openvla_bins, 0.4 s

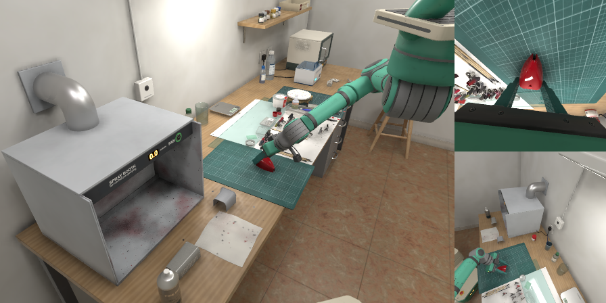R 148 32 1286, -35 38 86, -82 31 -47, 57. Camera 770, 1 -83 -56

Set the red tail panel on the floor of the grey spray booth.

125 121 117 128 128 128 109
